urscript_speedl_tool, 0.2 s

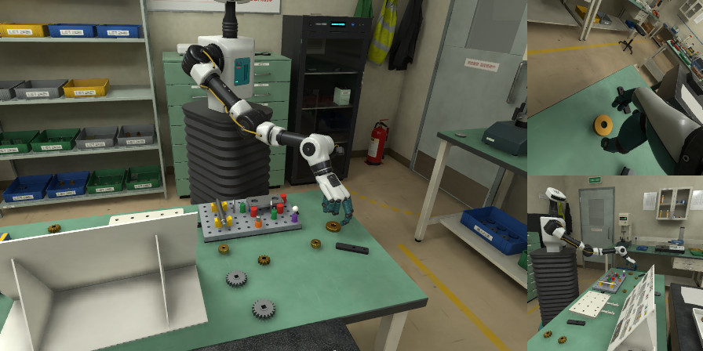R 241 571 875, 0 100 1, 59 1 -81, 64, tips 15 7 124, 24 86 125, 7 86 125, -10 40 66, -21 39 59. Base. Camera 624, 1 45 89, 100 -3 0

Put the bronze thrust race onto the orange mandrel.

speedl(in_tool([0.002, 0.003, 0.030, 0.00, -0.01, 0.03]), a=5)
rq_move(85)
set_thumb([0.000, 0.000, 0.000])
set_index([0.000, 0.000, 0.000])
set_middle([0.000, 0.000, 0.000])
set_ring([0.000, 0.000, 0.000])
set_little([0.000, 0.000, 0.000])
set_base([0.000, 0.000, 0.00])
